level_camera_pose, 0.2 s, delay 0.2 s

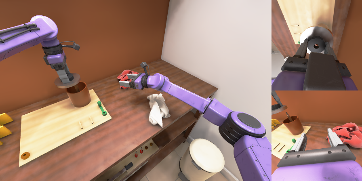R -59 396 558, -84 26 48, 50 0 86, 72. L -339 320 474, 0 100 -1, -34 1 94, 58. Base. Camera 531, 0 65 76, 100 0 0
R485599390416526548550500586072 L415580369500600499466501594058 B500500500

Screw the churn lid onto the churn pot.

R485599390416526548550500587072 L416581377500600500462500592048
